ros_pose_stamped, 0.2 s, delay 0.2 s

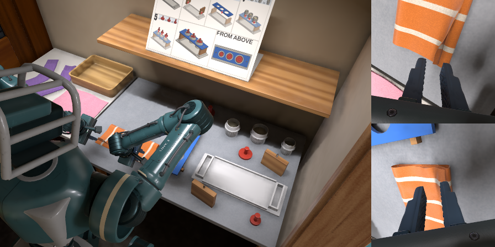R 368 -73 60, 49 -5 -87, -87 3 -49, 20. L 387 147 63, 49 -4 -87, -87 5 -49, 20. Base. Camera -224 -481 1012, 64 23 -73, 37 -93 3
right_pose: {position: {x: 0.3676, y: -0.0732, z: 0.0598}, orientation: {x: -0.668, y: 0.699, z: -0.192, w: 0.166}}
right_gripper: {position: 0.0199}
left_pose: {position: {x: 0.3873, y: 0.1469, z: 0.0631}, orientation: {x: -0.661, y: 0.706, z: -0.189, w: 0.168}}
left_gripper: {position: 0.0203}
base: {forward: 0.0000, left: 0.0000, turn_left: 0.000}

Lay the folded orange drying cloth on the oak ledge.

right_pose: {position: {x: 0.3644, y: -0.0727, z: 0.0650}, orientation: {x: -0.668, y: 0.700, z: -0.191, w: 0.164}}
left_pose: {position: {x: 0.3840, y: 0.1474, z: 0.0674}, orientation: {x: -0.662, y: 0.706, z: -0.188, w: 0.168}}
base: {forward: 0.0002, left: 0.0000, turn_left: 0.000}
